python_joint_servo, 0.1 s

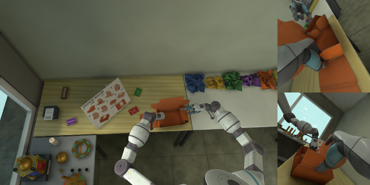R joints 52 40 -40 78 140 -58 -92, 728 -130 931, 15 77 -62, 13 60 79, 67, tips 22 1 154, 21 123 154, 9 54 93. L joints 64 38 -58 87 74 -52 -57, 761 111 825, 32 4 -95, -10 100 1, 0, tips 18 -47 152, 25 -63 155, 9 -56 78. Torso joints 514. Base. Camera 130 401 2578, 47 -8 -88, -20 -98 -1
right.servo_j([0.904, 0.691, -0.690, 1.355, 2.444, -1.018, -1.604])
right.gripper.move(0.067)
right.move_thumb(0.022, 0.001, 0.154)
right.move_index(0.021, 0.123, 0.154)
right.move_middle(0.009, 0.054, 0.093)
left.servo_j([1.122, 0.660, -1.016, 1.524, 1.291, -0.913, -0.993])
left.gripper.move(0.000)
left.move_thumb(0.018, -0.047, 0.152)
left.move_index(0.025, -0.063, 0.155)
left.move_middle(0.009, -0.056, 0.078)
torso.move(0.514)
base.move(0.000, 0.000, 0.000)

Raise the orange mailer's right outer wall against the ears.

right.servo_j([0.902, 0.665, -0.682, 1.345, 2.451, -1.018, -1.614])
right.gripper.move(0.068)
right.move_thumb(0.023, -0.001, 0.154)
right.move_middle(0.009, 0.054, 0.092)
left.servo_j([1.121, 0.650, -1.020, 1.499, 1.305, -0.915, -1.015])
left.move_thumb(0.025, -0.076, 0.140)
left.move_index(0.031, -0.034, 0.141)
torso.move(0.512)
